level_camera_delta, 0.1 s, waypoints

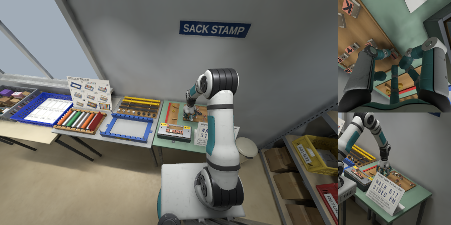R 173 795 591, 5 100 -1, -99 5 16, 30, tips 0 -28 147, 26 -9 109, 12 16 146, -12 16 146, -26 -8 108. Base. Camera 851, 0 78 62, 100 0 0

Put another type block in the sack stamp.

R498518502501502500499t500499500i500500501m500500500r500500500l500500500 B500500500
